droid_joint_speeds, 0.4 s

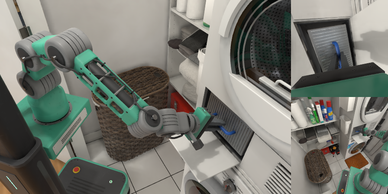R joints 102 26 33 71 -48 3 -123, 169 -675 988, 62 -63 -47, -33 33 -88, 12. Torso joints 531. Camera -444 -620 1618, 70 27 -66, 34 -94 -2

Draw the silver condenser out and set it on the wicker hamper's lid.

[0.01, -0.31, -0.08, 0.19, 0.31, 0.67, 0.06, 1.00, 0.000]
